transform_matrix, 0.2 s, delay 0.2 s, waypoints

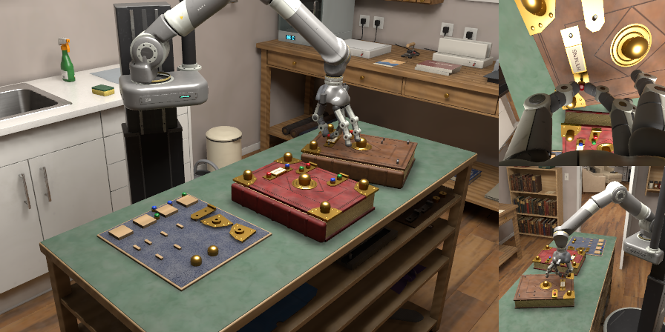R 327 568 982, 0 -1 -100, 85 52 -1, 6, tips 0 -16 175, 30 94 176, 0 14 177, -30 95 176. Base. Camera 1832 -203 1616, -87 27 -42, 30 95 0
matrix: -0.519 0.855 -0.001 0.327 0.855 0.519 -0.007 0.568 -0.006 -0.005 -1.000 0.982; gripper: 0.006; thumb: 0.000 -0.016 0.175; index: 0.030 0.094 0.176; middle: 0.000 0.014 0.177; ring: -0.030 0.095 0.176
base: 0.000 0.000 0.000

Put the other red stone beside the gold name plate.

matrix: -0.518 0.855 0.002 0.327 0.855 0.518 0.001 0.569 0.000 0.002 -1.000 0.975; gripper: 0.000; thumb: 0.000 0.000 0.169; middle: 0.000 -0.011 0.165
